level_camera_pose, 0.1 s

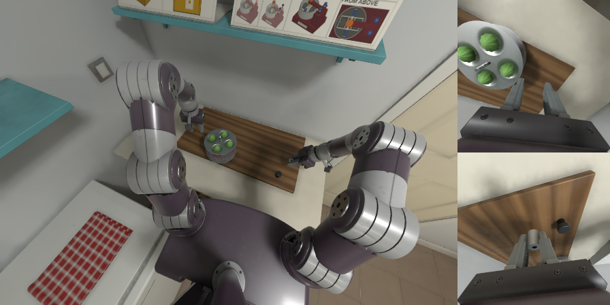R 323 680 380, -40 88 23, -47 2 -88, 25. L -157 568 503, 1 99 11, -99 -1 15, 40. Base. Head 18 57. Camera 770, 0 84 54, 100 0 0
R581670345460588523453502412025 L461642376501599511401499515040 B500500500 E500500

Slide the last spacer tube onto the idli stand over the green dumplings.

R569664348459588523453501412018 L465643372500599513400500502040
